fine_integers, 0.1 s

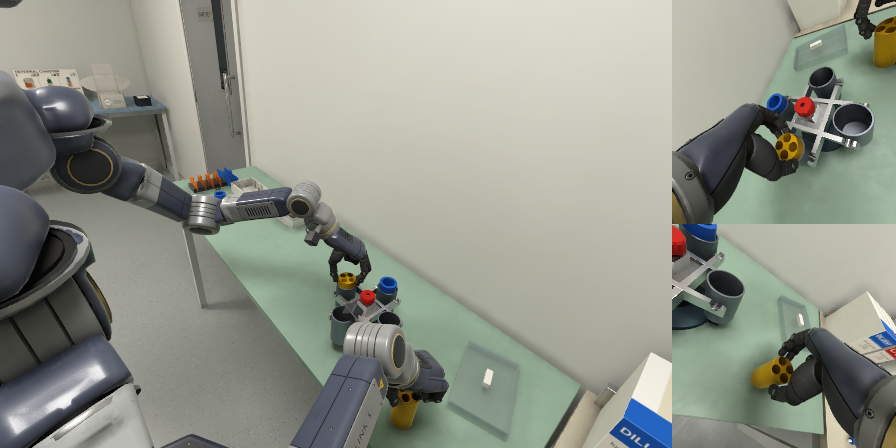R 525 -256 90, 0 0 -100, 100 -1 0, 48, tips 15 15 125, 24 78 126, 6 78 125, -10 40 66, -22 39 59. L 562 36 129, -1 -1 -100, -86 51 0, 38, tips 15 -18 124, 24 -71 125, 7 -71 126, -10 -43 56, -22 -42 51. Base. Camera 212 -481 657, 44 74 -51, 88 -48 5
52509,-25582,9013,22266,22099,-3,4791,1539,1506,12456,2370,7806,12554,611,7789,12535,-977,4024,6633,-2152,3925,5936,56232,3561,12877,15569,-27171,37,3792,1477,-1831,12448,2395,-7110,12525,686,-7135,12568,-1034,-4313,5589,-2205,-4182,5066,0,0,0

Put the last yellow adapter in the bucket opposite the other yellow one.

52515,-25583,9019,22264,22100,-3,2442,1539,2506,12456,2370,7306,12554,611,7289,12535,-1054,4031,6591,-2133,3923,5936,56240,3574,12875,15568,-27169,32,4170,1477,-1631,12447,2395,-7410,12525,686,-7435,12568,-1071,-4264,5557,-2150,-4143,5092,2,12,-1
